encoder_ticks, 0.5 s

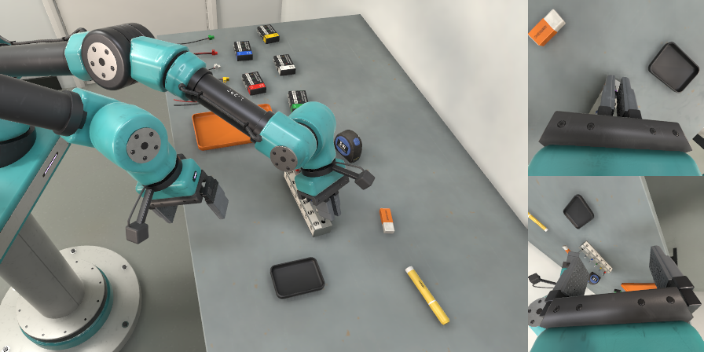R joints -19 27 114 -48 31 -34, 633 -132 181, 38 5 -92, -92 4 -38, 94. L joints -19 71 40 -9 50 -22, 882 -31 79, 34 -32 -88, -68 -74 0, 8. Camera 779 -514 759, -5 63 -77, 99 12 4
1834,2356,3343,1502,2398,1666,94,1830,2856,2502,1948,2622,1792,8

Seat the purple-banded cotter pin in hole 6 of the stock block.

1834,2356,3343,1503,2398,1665,94,1831,2858,2514,1940,2610,1796,0
